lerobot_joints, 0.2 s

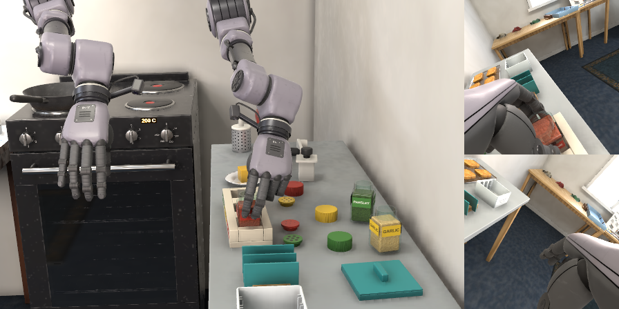R joints 33 -19 45 152 44 -161, 621 42 984, 0 0 -100, 100 0 0, 96, tips 15 -12 123, 26 105 124, 5 106 125, -16 106 122, -40 102 103. L joints 22 10 52 35 -41 -16, 576 305 907, -1 -26 -96, -100 2 0, 38, tips 18 -19 125, 23 -72 125, 5 -71 124, -12 -43 56, -28 -40 51. Torso joints 786. Base. Camera 1681 254 1352, -96 2 -30, 3 100 -2
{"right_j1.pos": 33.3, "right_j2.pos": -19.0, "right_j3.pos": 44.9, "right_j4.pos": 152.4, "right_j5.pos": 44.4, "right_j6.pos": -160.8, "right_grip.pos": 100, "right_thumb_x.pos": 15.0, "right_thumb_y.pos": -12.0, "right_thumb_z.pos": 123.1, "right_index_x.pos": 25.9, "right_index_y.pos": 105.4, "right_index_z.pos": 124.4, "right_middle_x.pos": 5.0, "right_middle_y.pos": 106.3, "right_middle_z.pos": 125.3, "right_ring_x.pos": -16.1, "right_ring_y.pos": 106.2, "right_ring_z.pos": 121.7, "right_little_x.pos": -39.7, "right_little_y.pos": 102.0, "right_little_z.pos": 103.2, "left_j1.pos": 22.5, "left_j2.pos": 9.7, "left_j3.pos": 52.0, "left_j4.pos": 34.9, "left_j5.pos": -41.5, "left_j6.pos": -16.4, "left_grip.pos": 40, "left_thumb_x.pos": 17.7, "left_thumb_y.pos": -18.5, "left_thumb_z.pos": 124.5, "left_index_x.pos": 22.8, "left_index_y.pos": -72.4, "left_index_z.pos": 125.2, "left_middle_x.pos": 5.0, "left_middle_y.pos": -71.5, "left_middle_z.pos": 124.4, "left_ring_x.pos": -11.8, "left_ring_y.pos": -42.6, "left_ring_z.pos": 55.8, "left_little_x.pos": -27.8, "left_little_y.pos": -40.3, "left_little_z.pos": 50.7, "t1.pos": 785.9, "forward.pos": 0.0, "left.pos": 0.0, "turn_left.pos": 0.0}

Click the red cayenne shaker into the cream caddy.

{"right_j1.pos": 33.1, "right_j2.pos": -19.0, "right_j3.pos": 45.2, "right_j4.pos": 152.4, "right_j5.pos": 44.5, "right_j6.pos": -160.9, "right_grip.pos": 100, "right_thumb_x.pos": 15.0, "right_thumb_y.pos": -12.0, "right_thumb_z.pos": 123.1, "right_index_x.pos": 25.9, "right_index_y.pos": 105.4, "right_index_z.pos": 124.4, "right_middle_x.pos": 5.0, "right_middle_y.pos": 106.3, "right_middle_z.pos": 125.3, "right_ring_x.pos": -16.1, "right_ring_y.pos": 106.2, "right_ring_z.pos": 121.8, "right_little_x.pos": -39.7, "right_little_y.pos": 102.0, "right_little_z.pos": 103.2, "left_j1.pos": 22.1, "left_j2.pos": 9.6, "left_j3.pos": 52.6, "left_j4.pos": 34.5, "left_j5.pos": -41.9, "left_j6.pos": -15.9, "left_grip.pos": 40, "left_thumb_x.pos": 17.9, "left_thumb_y.pos": -17.5, "left_thumb_z.pos": 124.5, "left_index_x.pos": 22.8, "left_index_y.pos": -71.8, "left_index_z.pos": 125.2, "left_middle_x.pos": 5.0, "left_middle_y.pos": -71.4, "left_middle_z.pos": 124.1, "left_ring_x.pos": -11.6, "left_ring_y.pos": -42.6, "left_ring_z.pos": 55.8, "left_little_x.pos": -27.5, "left_little_y.pos": -40.0, "left_little_z.pos": 50.9, "t1.pos": 786.1, "forward.pos": -0.1, "left.pos": -0.1, "turn_left.pos": 0.0}
